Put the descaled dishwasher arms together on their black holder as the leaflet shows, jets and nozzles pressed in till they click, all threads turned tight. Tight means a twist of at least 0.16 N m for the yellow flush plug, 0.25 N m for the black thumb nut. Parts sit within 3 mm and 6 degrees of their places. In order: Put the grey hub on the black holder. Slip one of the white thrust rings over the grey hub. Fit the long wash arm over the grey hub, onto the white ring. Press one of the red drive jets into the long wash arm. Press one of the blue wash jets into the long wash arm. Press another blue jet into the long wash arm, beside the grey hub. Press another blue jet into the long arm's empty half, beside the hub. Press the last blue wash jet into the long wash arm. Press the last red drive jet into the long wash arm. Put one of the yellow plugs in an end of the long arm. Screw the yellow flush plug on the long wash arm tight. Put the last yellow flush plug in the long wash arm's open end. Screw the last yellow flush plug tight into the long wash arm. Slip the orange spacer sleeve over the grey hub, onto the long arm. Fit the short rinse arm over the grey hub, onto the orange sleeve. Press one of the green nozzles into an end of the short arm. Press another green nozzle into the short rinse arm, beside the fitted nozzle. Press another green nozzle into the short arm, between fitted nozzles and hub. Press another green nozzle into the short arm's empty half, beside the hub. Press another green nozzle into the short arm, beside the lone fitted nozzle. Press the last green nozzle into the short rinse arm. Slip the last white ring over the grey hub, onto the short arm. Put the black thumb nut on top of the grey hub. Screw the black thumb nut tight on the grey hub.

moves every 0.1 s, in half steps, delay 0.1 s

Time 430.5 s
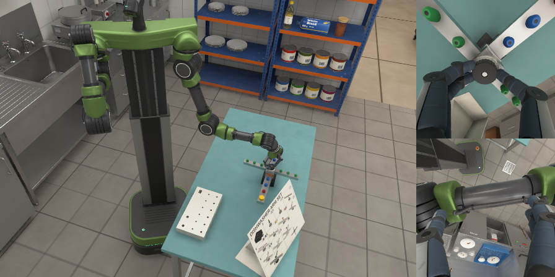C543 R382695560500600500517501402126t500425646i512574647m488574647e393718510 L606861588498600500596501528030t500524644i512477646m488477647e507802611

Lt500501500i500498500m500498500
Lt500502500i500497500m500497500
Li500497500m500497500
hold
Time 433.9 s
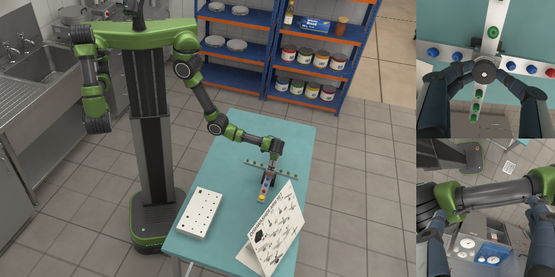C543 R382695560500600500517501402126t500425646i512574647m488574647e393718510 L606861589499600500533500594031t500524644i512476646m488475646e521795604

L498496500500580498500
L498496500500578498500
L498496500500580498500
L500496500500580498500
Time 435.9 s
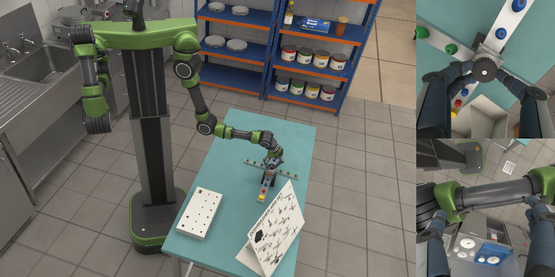C543 R382695560500600500517500402126t500425646i512574647m488574647e393718510 L606861588500600500600500507029t500523644i512475646m488478646e506803612

L498498504500486500500
hold
hold
hold
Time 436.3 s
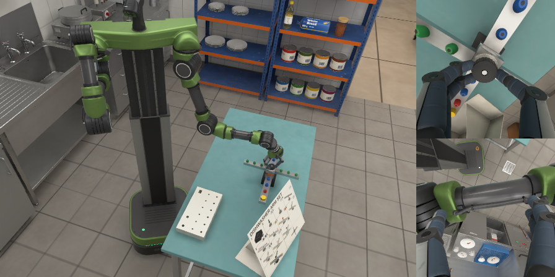C543 R382695560500600500517501402126t500425646i512574647m488574647e393718510 L606861588500600500599500513029t500523644i512475646m488478646e506802612

hold
L496498502
L496498502500498500500
L496498502500494500500
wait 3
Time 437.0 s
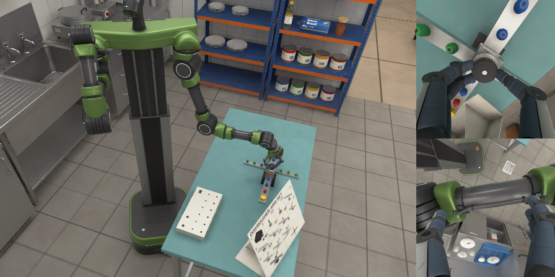C543 R382695560500600500517501402126t500425646i512574647m488574647e393718510 L606861588500600500599500515029t500523644i512475646m488478646e506802612

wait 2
L496496502t500488496i500511497m500509497
Lt500501500i500501500m500501500
L496494502t500501500i500499500m500499500
L498490502t500502500i500497500m500497500
L498480502t500503500i500496500m500496500
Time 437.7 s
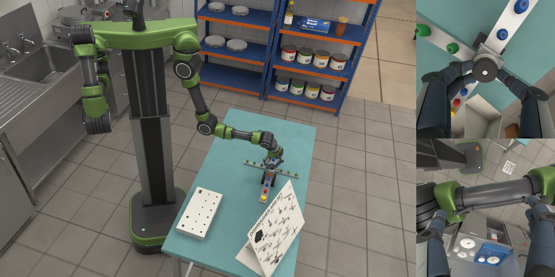C543 R382695560500600500517501402126t500425646i512574647m488574647e393718510 L606861588500600501599500516033t500526645i512474646m488477646e506802612

L498466502t500507500i500492500m500491500
L490450503t500508500i500494500m500491500
L482434506t500504500i500498500m500495500
L471406509t500510500i500492500m500490500
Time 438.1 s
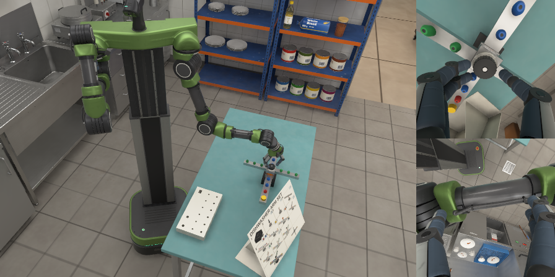C543 R382695560500600500517500402126t500425646i512574647m488574647e393718510 L606857588500600500599500516046t500532645i512467646m488469646e506803612

L463380511t500516501i500485500m500485500
L463380511
L467400509
L478438506m500496500
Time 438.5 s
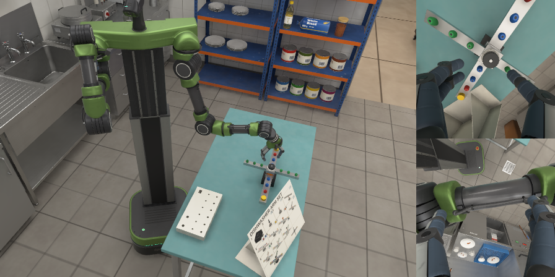C543 R382695560500600500517501402126t500425646i512574647m488574647e393718510 L601841589501600500599499516074t500546646i512455647m488456646e503803613

L488468503
hold
hold
hold
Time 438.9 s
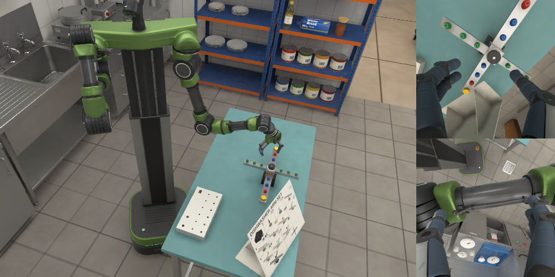C543 R382695560500600500517500402126t500425646i512574647m488574647e393718510 L599833590500600500599500516079t500549646i512452646m488452646e503804613

hold
hold
hold
hold
hold
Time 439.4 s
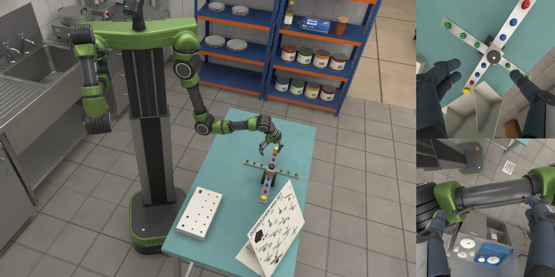C543 R382695560500600500517501402126t500425646i512574647m488574647e393718510 L599833590500600500599500516080t500549646i512452646m488452646e503803613

hold
hold
hold
hold
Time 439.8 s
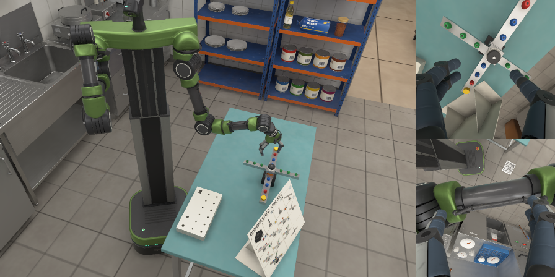C543 R382695560500600500517500402126t500425646i512574647m488574647e393718510 L599833590500600500599500516080t500549646i512452646m488452646e503803613

hold
hold
hold
hold
